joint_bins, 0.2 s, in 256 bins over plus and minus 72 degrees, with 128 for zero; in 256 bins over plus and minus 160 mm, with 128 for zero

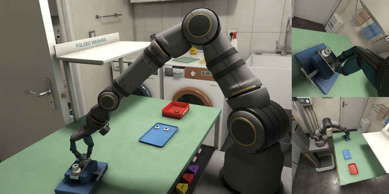R joints 27 32 40 109 -22 12 -5, 534 103 80, -1 0 -100, 89 45 0, 9, tips 8 28 104, 21 47 105, 6 52 105. Torso joints 581. Base. Camera 35 534 512, 48 -80 -36, -87 -49 -6

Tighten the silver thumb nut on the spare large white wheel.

104 122 103 130 128 125 149 0 129 129 128 127 127 127 128 127 128 128 128 128 128
